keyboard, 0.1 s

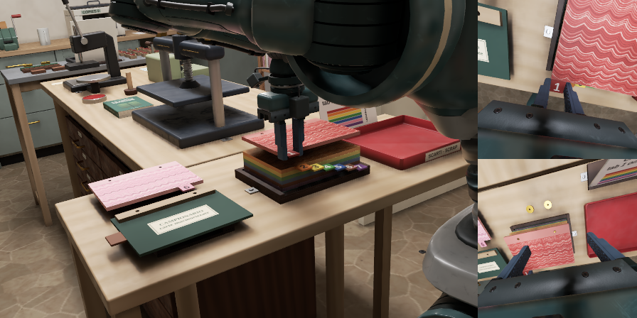R 134 216 1094, 0 100 1, 86 0 52, 110. L 75 319 879, 0 100 0, 86 0 51, 26. Base. Camera 423, -3 35 94, 100 8 0

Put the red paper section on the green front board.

L> r2 w1 x26
